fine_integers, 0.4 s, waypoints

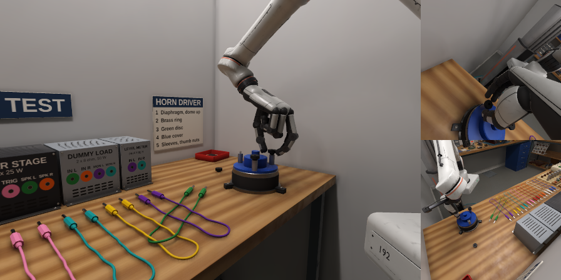R 260 -451 914, 1 1 -100, -84 55 -1, 31, tips 21 40 176, 34 92 178, 9 92 177, -14 60 84, -31 57 77. Base. Camera 422 260 1038, 4 -99 -14, -100 -4 0
26020,-45116,91410,-14891,27488,9,3069,2075,3985,17623,3377,9161,17752,912,9207,17740,-1406,6049,8431,-3090,5671,7706,0,0,0

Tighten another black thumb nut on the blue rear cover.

25984,-45138,91504,-25502,18268,130,3185,2071,4022,17608,3377,9316,17760,910,9244,17739,-1393,5738,9275,-2980,5451,8210,1,4,4
